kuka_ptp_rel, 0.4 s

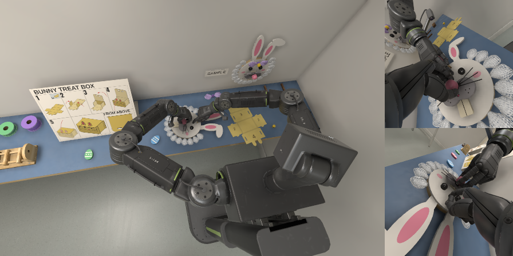R joints 81 16 -109 84 103 -32 -30, 479 78 23, 0 3 -100, 6 100 3, 0, tips 28 66 79, 24 93 102, 5 34 54, -9 31 49, -19 31 46. L joints 91 55 -114 100 118 -43 -58, 472 186 58, 0 4 -100, -9 100 4, 19, tips 15 -23 104, 20 -55 105, 4 -55 105, -8 -34 49, -18 -33 44. Torso joints 764. Base. Camera 20 296 1019, 39 -14 -91, -20 -98 7

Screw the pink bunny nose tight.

R: PTP_REL {A1 0.07, A2 0.06, A3 -0.08, A4 0.25, A5 -0.25, A6 0.12, A7 0.30}
R: SET_index({index_x -0.5, index_y -1.6, index_z 0.6})
L: PTP_REL {A1 -0.91, A2 -5.27, A3 1.53, A4 -7.17, A5 2.67, A6 -12.46, A7 -15.92}
L: GRIP(20.0)
L: SET_thumb({thumb_x 1.3, thumb_y 16.9, thumb_z 4.8})
L: SET_index({index_x 1.3, index_y -10.1, index_z 2.7})
L: SET_middle({middle_x 0.0, middle_y -12.4, middle_z 4.5})
L: SET_ring({ring_x 0.1, ring_y 1.5, ring_z 1.2})
L: SET_little({little_x -0.2, little_y 1.5, little_z 1.5})
